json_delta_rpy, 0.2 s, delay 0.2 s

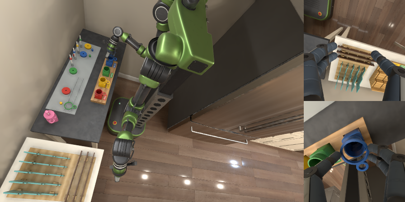R 354 -217 979, 0 0 -100, -35 -94 0, 55, tips 0 -37 145, 12 35 146, -12 35 146. L 117 632 1151, 0 0 -100, -22 97 0, 70, tips 0 44 146, 12 -43 147, -12 -43 147. Base. Camera 213 655 2012, -24 -46 -85, -94 -13 33

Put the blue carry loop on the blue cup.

{"right": {"position": {"x": 1.2, "y": -0.3, "z": -13.3}, "rotation": {"roll": 0.6, "pitch": 0.4, "yaw": 0.0}, "grip": 0.32}, "left": {"grip": 0.56}}
